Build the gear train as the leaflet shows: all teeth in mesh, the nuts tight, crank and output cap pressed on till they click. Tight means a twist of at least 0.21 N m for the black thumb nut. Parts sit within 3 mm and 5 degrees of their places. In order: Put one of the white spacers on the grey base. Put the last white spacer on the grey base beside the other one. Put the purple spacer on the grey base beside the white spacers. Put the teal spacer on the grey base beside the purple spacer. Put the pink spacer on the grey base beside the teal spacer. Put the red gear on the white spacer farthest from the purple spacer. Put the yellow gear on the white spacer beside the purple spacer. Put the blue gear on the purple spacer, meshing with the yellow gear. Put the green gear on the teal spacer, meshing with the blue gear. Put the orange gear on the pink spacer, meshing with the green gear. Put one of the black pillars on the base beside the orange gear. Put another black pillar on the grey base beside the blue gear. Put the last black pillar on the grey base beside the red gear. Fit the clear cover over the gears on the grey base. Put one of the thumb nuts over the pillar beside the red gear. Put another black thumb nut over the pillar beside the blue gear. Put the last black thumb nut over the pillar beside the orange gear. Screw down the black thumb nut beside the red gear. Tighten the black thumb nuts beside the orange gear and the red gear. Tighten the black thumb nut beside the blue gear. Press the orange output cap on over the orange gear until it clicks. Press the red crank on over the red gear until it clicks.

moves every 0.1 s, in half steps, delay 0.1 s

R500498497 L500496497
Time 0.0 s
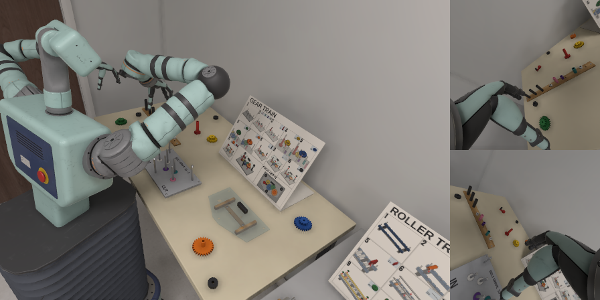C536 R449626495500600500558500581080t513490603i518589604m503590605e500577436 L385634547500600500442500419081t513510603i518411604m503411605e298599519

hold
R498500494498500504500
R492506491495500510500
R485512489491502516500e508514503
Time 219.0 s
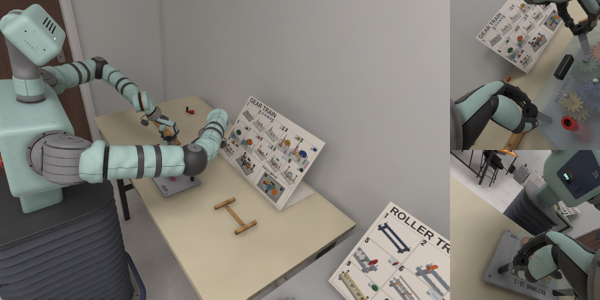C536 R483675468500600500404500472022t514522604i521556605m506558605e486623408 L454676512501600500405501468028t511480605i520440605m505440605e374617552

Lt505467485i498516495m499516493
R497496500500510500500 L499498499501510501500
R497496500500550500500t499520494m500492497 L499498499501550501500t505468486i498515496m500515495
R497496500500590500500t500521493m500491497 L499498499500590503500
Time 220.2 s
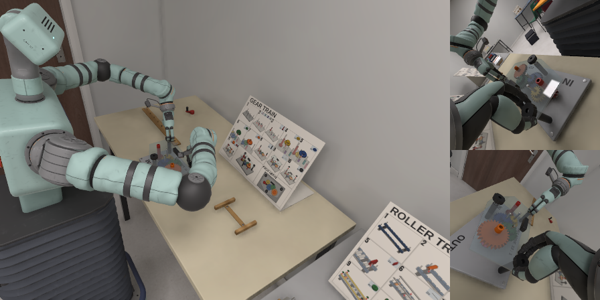C536 R483675468500600499488501599022t512522604i521555605m506558605e490620373 L454676512500600500483500598022t511477604i520443605m504443605e382620548

R500498497501604499500t501512497i499494499m499495499 L497498497501606501500t502487497i499506499m501506498
R500498497500608497500t500499500i500500501m500499500 L497498497501608501500t501500500i499500500m500501500
R501496499500584497500i500501500m500501500 L497498497503584500500t501500500i500499500m500499500
R500496500501540499500t499498500i500501500m500501500 L497498500503540500500t501500500i500498500m499498500
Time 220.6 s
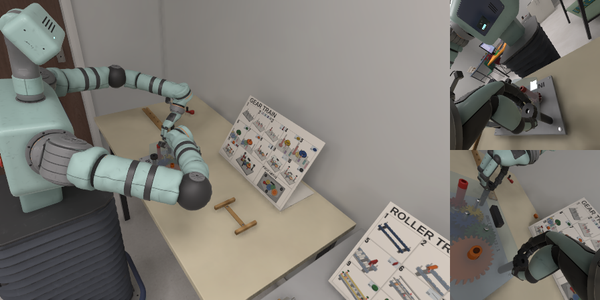C536 R483675468500600500558500581025t513520605i521557606m506559605e490622377 L454676511500600499554501584026t511480605i520442605m504443605e398620537

R497498500500484500500t499499499i500502499m500502499 L497498500504486502500t500500499i500497500m500497500
R497498497497430500500t500498500i500503500m500503500 L496498498503432500500t500501499i500497500m500497500
R497498497499402501500t500497500m500503500 L494498500501402499500t500501499m500498500e432502553
R497496500501396501500t500498500i499502499 L496496501501396499500i500501500m500500499
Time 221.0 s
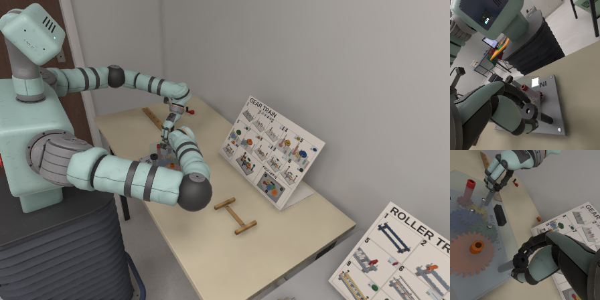C536 R483676467500600498521502598030t512518604i521560606m506562605e490619373 L454676511500600501517499599030t511482604i520439605m504439605e390620544

R500496500501394501500i499501499m501500500 L497496503500394500500i500502500m500501500
R501494501501394501500m500499500 L497498503499392499500
R500494503503394503500m500498500 L499498501500394497500t501502500
R499496501503396503500 L497498500500396497500t501501501i500499500m501500500
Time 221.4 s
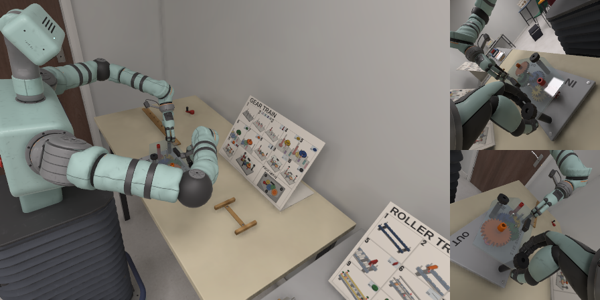C536 R483675467501600498444502583032t512517604i520561605m506562605e491621379 L454676512499600502439498580029t511482604i520440605m504440605e374617552

R497496500503400503500 L496498498499402499500
R496496501501404501500 L496496498499408499500
R497496503500406500500t500501500m499500500 L497496497500410497500t501499500m501501500e496516501
R499494501500402500500t500504500i500496500 L499498499500402497500t501495500i500499500m501500500
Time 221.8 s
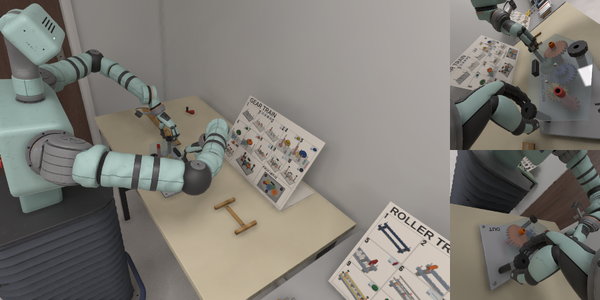C536 R483675467500600500405500532031t512517604i520561605m506561605e490624391 L453676512498600501404498528031t512483604i520439605m505440605e370611553

R499494501499398501500 L500496500500398497500
R499494501500430500500t500504500 L500494500502430496500t500495500
R497496500t500499500i500496500 Lt500496500m499500500
R496496498499530499500t501508499i499497500m500496499 L499496496503532500500t501490498i500504500m499505499
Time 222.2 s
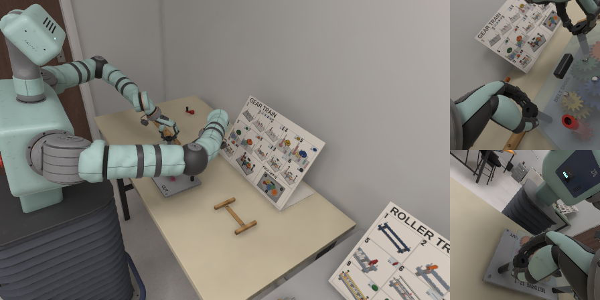C536 R483675468500600500404500474027t513520604i521558605m505561605e487622408 L453676512501600500405501469028t512479605i520439605m506440605e374617552

R496498498499580499500t502517495i498492498m500491497 L499498496503582503500t502478493i499510498m499511497
R499498499500598500500t503523492i498491497m500489496 L499498499501600501500t504468486i498516496m499516494
R499496499501598501500t503525491i498489497m500491497 L499498499500598500500
R497496497503598500500t504527489i499487496m500490496 L500496500500596500500t503469485i498516495m500516493
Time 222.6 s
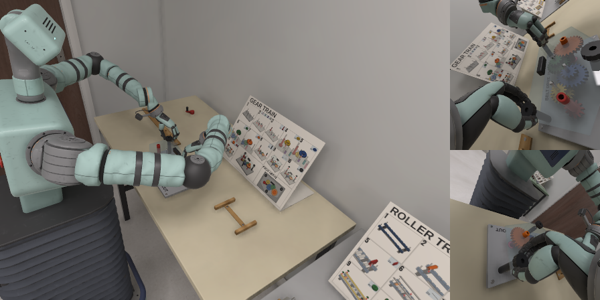C536 R483675468500600498408501539022t512522604i520557605m505557604e490624392 L453676512499600501406499535021t514476604i519441605m504442605e370612553

R497496497503598500500t504529488i498486496m499488496e503490419 L500496500500598500500
R499496499503600500500t505530487i498485495m499487495 L500496497497600500500
R499498499501604499500 L500496497497604500500t501470486m500515494
R499498499501606499500 L499496496497608500500
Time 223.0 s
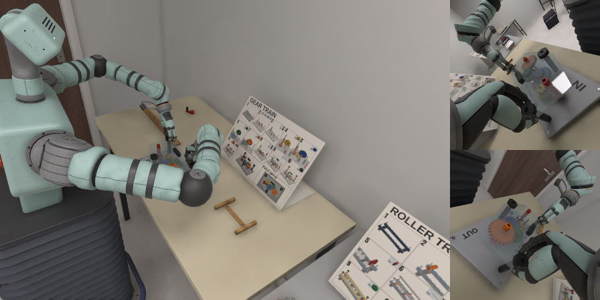C536 R483676468501600498453502588021t513523604i520558605m505557604e491621379 L453676512500600501448499585021t514475604i520441605m504442604e374615552

R496498498501604499500t503528488m500488495 L499496496499608501500t501472488i499515496
R496498498501604501500t501519493i498490497m500492497 L499496496500608500500t500481493i499510498m501510497
R497496500503606500500t500505499i500498500m500498500 L498496494500608500500t500495499i500502500m501502500
R497496500503594497500t500499500i500501500m500501500 L496496496501594501500t500501500i500499500m500499500
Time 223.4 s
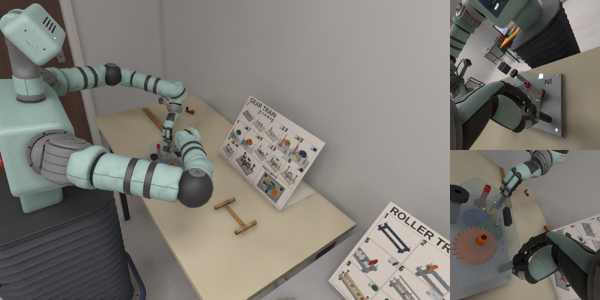C536 R483675468499600499541501591022t514522604i520558605m504557604e491618375 L454676512500600500537500593022t515477604i520442605m504443605e394620541

R500496500503554497500t500499500i500502500m500502500 L495496497501554501500i500498500m500498500
R497496500499504499500t500499500i500502500m500502500 L496496498500504500500t498501500i500497500m500497500
R496498498497446500500t500499500i500502500m500502500 L497496497501450499500i500497500m500497500
R499500499497408500500m500502500 L497498497503410500500t497501499i500498500e439500546
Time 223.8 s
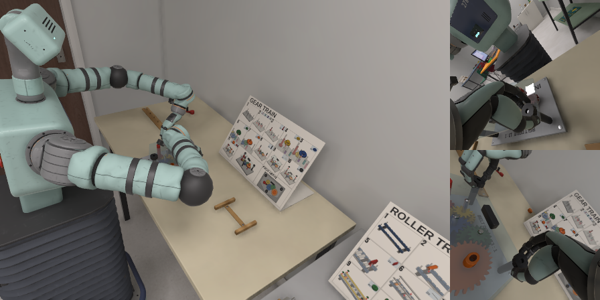C536 R483676468500600499545501589027t513520604i520560605m504560604e491619376 L454676512500600501541499591028t516480605i520439605m504440605e395620540

R499498499500398500500 L496496498500400500500i500501500m500501500
R499496499501398501500i500499500 L496496501499400499500i500503500
R501496501501398501500 L497498500499396499500
R500494503501396501500 L497498500499394499500t500499500
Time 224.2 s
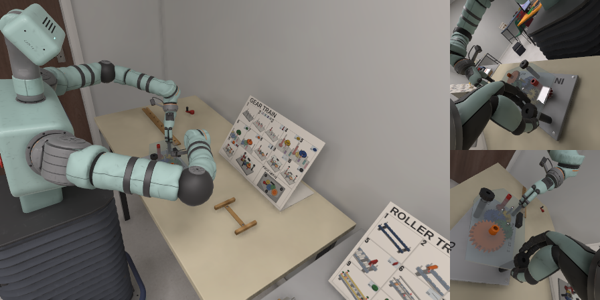C536 R483676467501600498469502595029t513519604i521561605m504561604e491616375 L454676512499600502464498593028t513481604i520440605m504440605e379619550

R499494501503396503500m500499500 L497498500500398497500t501499500
R497496500500400503500m500498500 L497498500500402497500
R497498500499406501500t500498500i500501500m500499500 L497498500499408499500
R497498500499408501500 L496498498499410499500e491500502
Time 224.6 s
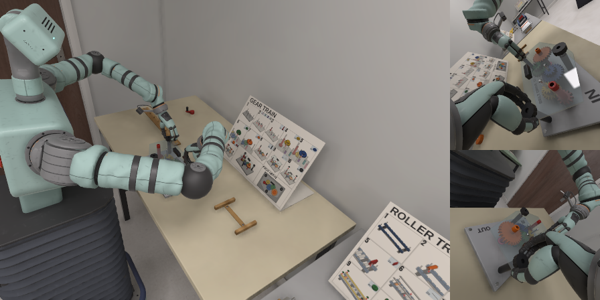C536 R483675468500600500417500555028t513519604i521560605m504560604e491621385 L453676512499600502414498551027t514480604i520440605m504441605e371612553

R497496500499406501500t499504500i499496500m501497501 L497498497499408499500t499498501i500499500m502504500
R497496500500400500500t499504500 L499498499500400497500t499497501m502500500
R497496500499412499500i500495500m501496500 L500496500503410497500
R499496499499452499500t500502500i500499500m500499500 L500496500503450497500t500492498i499505499m500505498
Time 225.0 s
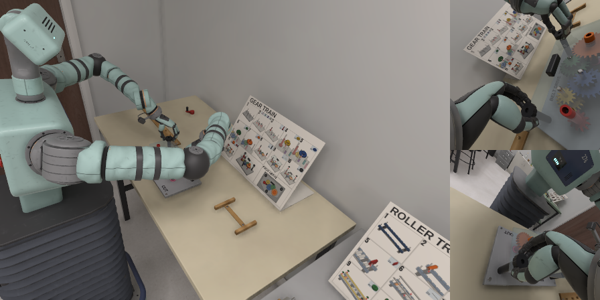C536 R483675468499600500402499479025t513520604i520557605m505558605e487621407 L453676512500600500403500474027t513479605i520440605m506440605e374615552

R499496499499486499500t501516496i499494498m500493497 L499496499501486499500t502479493i499511498m499511496
Rt502528490i498487496m499487495 Lt504468485i498517495m499516493
Rt503533485i498484494m499484493 Lt504469486m499514494
R497496497500516500500t503532486 L499496499501514501500t504468485i498518494m500515494
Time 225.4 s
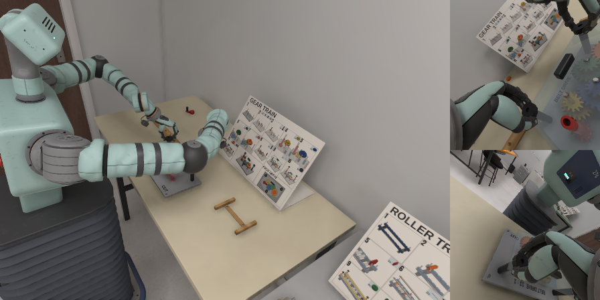C536 R483675468500600500404500473022t513522604i520556605m505556605e486621408 L453676512501600500405501468022t512477604i520442605m505444604e375616551

R497496497500560500500t503532485i498483494m500484493 L499496499501550501500
R497498497499594499500t503531487i498484495m500485494 L499498499500580500500t504469486i498517495
R497498497501606499500t503529488i498485496m500486495 L499498496499592501500t501470487m500513495
R497496497501610499500t502527489i497487496m500488495e511498404 L498496494499592501500t499472488i498516495m500512495
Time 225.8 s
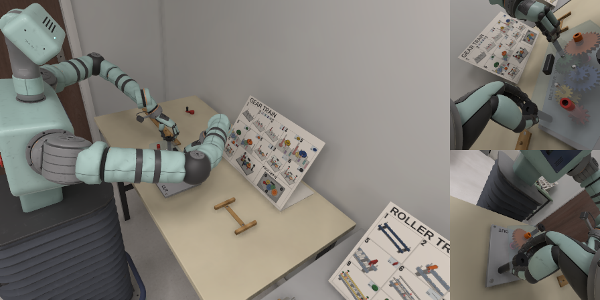C536 R483675468501600499406501534021t513522604i521555605m504555605e490623393 L453676512499600501402499520021t518476604i520441605m505445604e370612553

R499498496501610501500t502525491i497488497m501489496 L498496494500592500500t496474489i498516495m500511496
R499498496503608500500t501522493i497490497m501491497 L498496491499578499500t493476490m501510496
R500498497500608497500t501520493i498490497m501492497 L496496490497542500500t492476491i498516496m501508497
R499498496501606499500t501513497i499494498m500495498 L494496490499514501500t494477492i498515496m501506498
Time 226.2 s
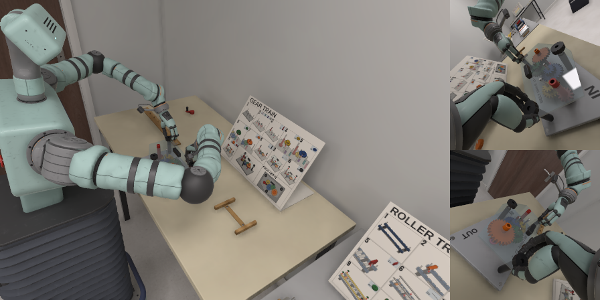C536 R483676468500600498453502588022t513522604i520556605m505556605e491619379 L454676513501600501424500564020t517476604i520441605m504447604e371612553

R496498496503602500500t500503500i500499500m499499500 Lt493478492m501505498
R497498497503590500500t500499500i500501500m499500500e497516497 Lt493479492i499515496
R499496499501552499500i500502500m499501500 Lt493481493m501505498
R499498496501508499500t501499500i500502500m500502500 Lt493481493i500514496
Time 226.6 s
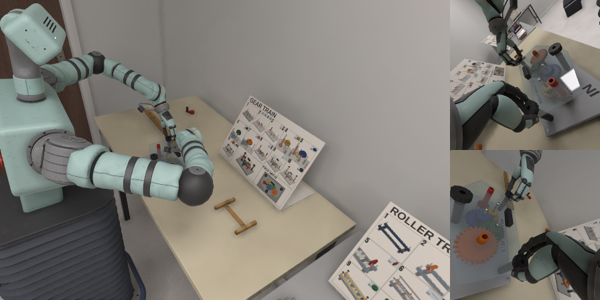C536 R483675468499600499523501597025t512519605i521557605m505557605e491616374 L454676513500600500425500566020t516476604i519440605m504447604e371612553

R496498496500456500500t501499500i500503500m500503500
R499498496499418499500t501497499i500504500m500504500 Lt493481493m501504498
R500496497500402500500i500503500e502514520
R499496499501394501500
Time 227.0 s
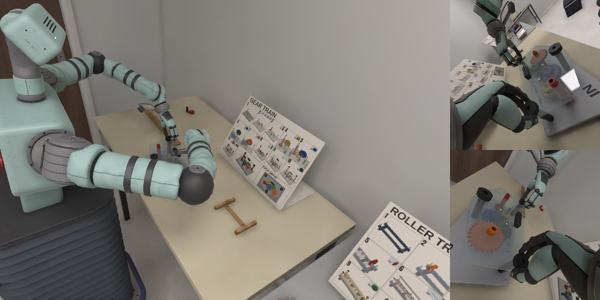C536 R483676468500600498472502596031t513517604i520561605m504561605e491616375 L454676513500600500425500566021t513477604i520441605m504446604e371612553

R496496498501390501500m500499500 Lt495480492m501505498
R496494498501390501500
R496494498501390501500t500500501 Lt496478492i498514496m501506498
R496496498499390501500t499501501i500498500m501498500 Li498515496
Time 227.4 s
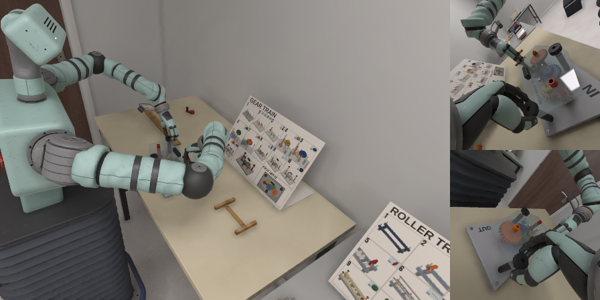C536 R483676468500600500410500543032t513516604i520562605m504560605e490622390 L454676513500600500425500566020t512477604i520441605m504446604e371612553

R497496497499390501500t500504501i500495500m501495500 Lt496477491m501507497
R497496497500396500500t500505500
R497496497499432499500t500505500i500495500m501500500
R499496496499480499500t500505500i499500500m500501500
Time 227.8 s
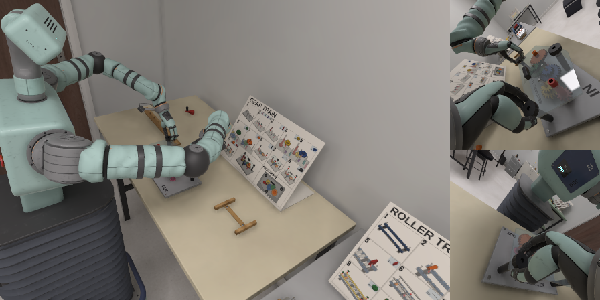C536 R483676468499600500403499475026t513520605i521558606m505557606e487622407 L454676513501600500425500566018t508474603i520441605m505447604e371612553

R498496494499536499500t500505499i499496499m500497499e506496476 L492496488t501481493i499516495
R498496494499584499500t501517495i498489497m499489496 Lt505485495m500506498
R498496494500604497500t504529489i498483495m499484494 Lt505486496i498515496
R498496494501610499500t505532486i498482494m499483493 Lt506486496i498514496m500504499
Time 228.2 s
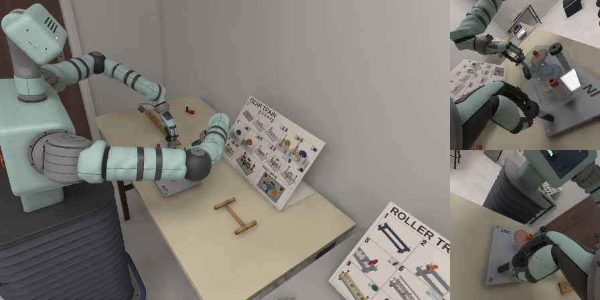C536 R483676468500600499403501525022t512522604i520557605m505556605e490622395 L455676513501600500425500566016t506473603i520442605m505448604e371612553

R498496494503610500500i498482494 Lt506486496i498513496
R498496494501610499500t505530487i497483494m500485494 Lt506487496m501503498
R498496494501610499500t505528489i497484495m500486495 Lt506488497i499512497m501503499
R496496496501608499500t504522492i497488496m500489496 Lt507488497m501502499
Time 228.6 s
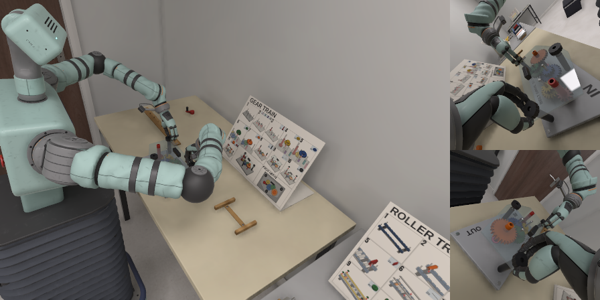C536 R484676468501600498455502589021t511523604i521557605m505556605e491618377 L455676513501600500425500566017t507474603i520442605m505447604e371612553

R495496494501604499500t502509498i499495499m499496499
R493496495503598500500t500500499i500501500m499500500e499500493
R495496497503568500500t501499500m500501500e497524500
R496496498503528500500t502499500i500502500m500501499 Lt508488497i498512496
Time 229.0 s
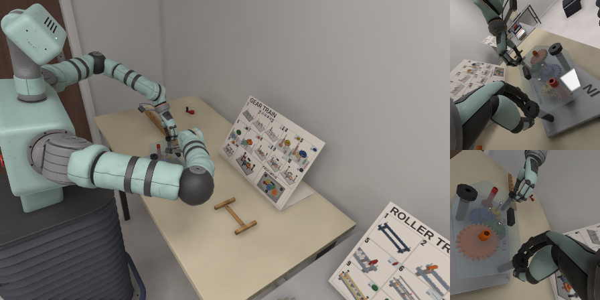C536 R483676468500600499521501598024t509521604i521558605m504557606e491617373 L455676513501600500425500566018t507474603i520442605m505447604e372612553

R495496497500478500500t502499500i500503500m500502499
R495496497500430500500t502498500i500504500m500503500
R497496497500406500500t501497500m500503500 Lt509486496
R500496497500398500500t500498500i501503500 Lt509485495i499513496m500503498
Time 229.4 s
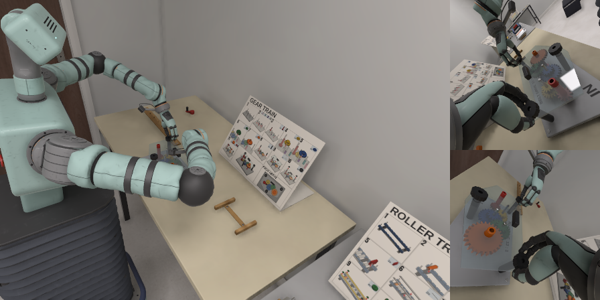C536 R483676468500600498488502599028t511519604i521561605m504560605e491615373 L455676513501600501425500567018t508475603i519442605m505447604e372612553

R497496500501392501500t500499500m500501500 Lt510484495m500504498
R494496500503390503500m500499500 Li499514496
R495496497501390501500m500499500 Lt510482494i498515495m500504498
R495494497500390500500i499499500
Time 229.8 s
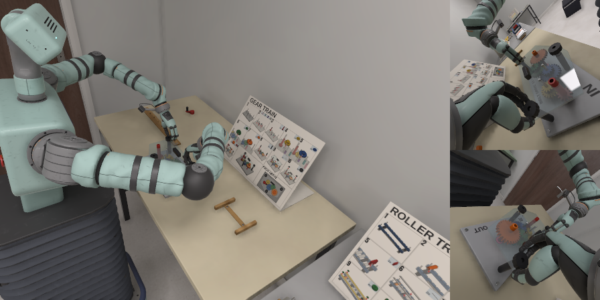C536 R484676468500600500413500550031t511518604i522563605m504560605e490622388 L455676513500600501425500567017t508474603i519442605m505448604e372612553

R495494497497392500500t502504500i498495500m501496500 Lt511482494
R496496498499392499500
R496496498499416499500t502504500i499495500m501496500
R496494496499460499500t501504500m500501500
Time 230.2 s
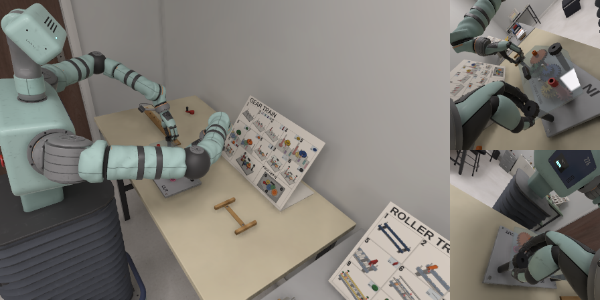C536 R483676468499600501402499482026t512520604i520559605m505558605e488622403 L455676513501600501426500567017t508474603i519442605m504448604e372612553

Rt500506499i499497499m500497499
R498496494499498499500t501518494i498490497m500491496
Rt502529488i498485495m499484493
Rt503531486i498483495m499484493 Lt512482494
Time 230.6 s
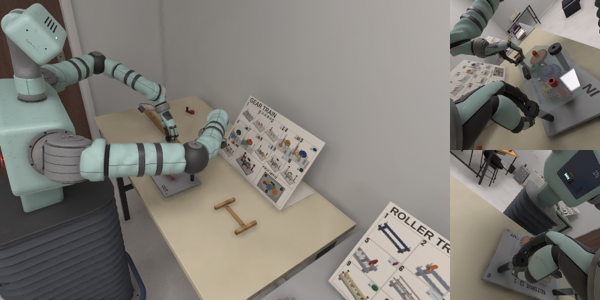C536 R483676468499600500404499472022t513523604i520558605m505557605e486621408 L455676513501600501426500567017t508474603i519441605m504447604e371612553

Rm499483493
Rt503530487i498483495
R493494493t502530487
Rt502529488i498484495m501485494 Lt513483494
Rt502527489i498487496m501487495
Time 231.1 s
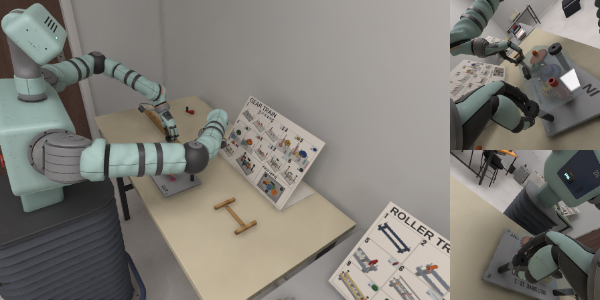C536 R483676468500600499404500472021t513523604i521556605m504555605e487621408 L455676513500600501426500567017t509474603i519441605m504447604e371612553

Rt502525491i498489497m501489496
R495496494t501522492i498490497m500490496
R495496494500506500500t501520493i498491497m500491496 Lt510487496i499512497m500503499
R495496494500536500500t501519494i498492498m500491497 L491494490t504495499i500504499m500501500
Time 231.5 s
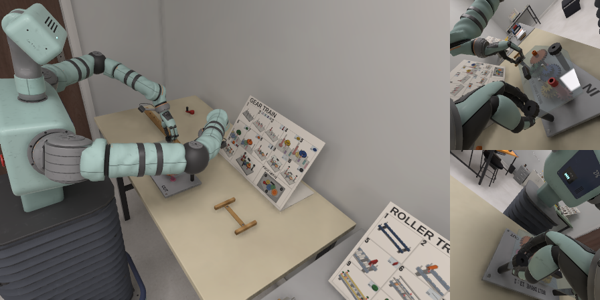C536 R483676468500600499404500473021t513522604i520557605m505556605e487621408 L455676513501600501426500567018t509474603i519441605m504447604e371612553

R495496494501566499500t501519494m500492497 Lt500501500i500499500m500499500
R496496496501580499500t503522493i499491498m500491497e514506437 Lt500501500i500499500m500499500
R496496496500584500500t504523492m500490496 Lt501502500i500498500m500498500
R496496496500584500500 Lt502502500i500498500m500497500
